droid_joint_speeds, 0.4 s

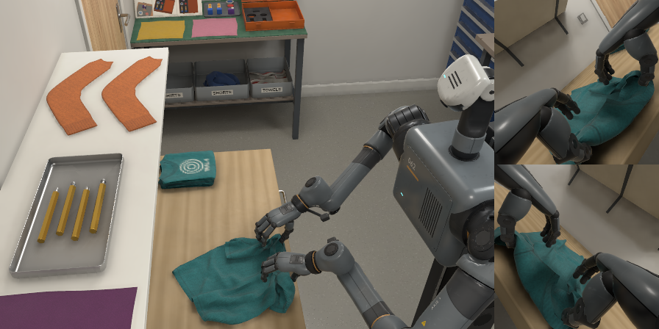R joints -30 52 -23 118 -23 -20 64, 425 -279 51, 32 6 -94, 93 17 33, 57, tips 17 10 123, 27 84 124, 6 84 125, -16 83 121. L joints 36 23 -88 98 -23 -60 88, 445 -135 54, 30 -15 -94, -85 41 -33, 57, tips 17 -10 123, 27 -84 124, 6 -84 124, -16 -84 121. Torso joints 735. Base. Camera 732 770 1273, -16 -75 -64, -97 22 -2

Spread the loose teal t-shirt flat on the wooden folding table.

[-0.19, 0.56, 0.23, 0.43, 0.40, -0.25, 0.13, 0.40, 0.000, 0.000, 0.000, 0.000, 0.000, 0.000, 0.000, 0.000, 0.000, 0.000, 0.000, 0.000, 0.06, 0.17, 0.13, 0.52, 0.34, -0.41, -0.21, 0.40, 0.000, 0.000, 0.000, 0.000, 0.000, 0.000, 0.000, 0.000, 0.000, 0.000, 0.000, 0.000, -0.002, 0.000, 0.000, 0.000]
